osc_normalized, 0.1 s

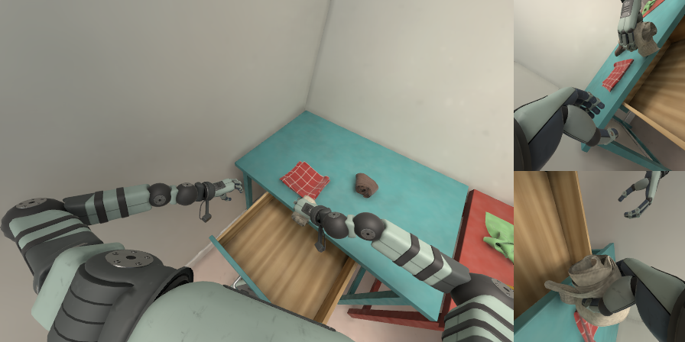R 456 -60 875, 47 -14 -87, 30 96 1, 26, tips 13 17 104, 18 56 106, 4 56 105, -11 52 103. L 425 215 899, 27 -21 -94, -74 58 -34, 40, tips 13 -13 104, 18 -66 105, 3 -66 106, -11 -66 103. Base. Head 18 52. Camera 125 24 1496, 58 19 -79, 31 -95 0

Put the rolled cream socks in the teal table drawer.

[-0.024, 0.056, -0.043, -0.013, 0.000, -0.009, 0.41, 0.000, 0.000, 0.000, 0.000, 0.000, 0.000, 0.000, 0.000, 0.000, 0.000, 0.000, 0.000, 0.000, 0.002, 0.000, 0.000, 0.000, 0.000, 0.00, 0.000, 0.000, 0.000, 0.000, 0.000, 0.000, 0.000, 0.000, 0.000, 0.000, 0.000, 0.000, 0.000, 0.000, 0.000, 0.000, 0.000]
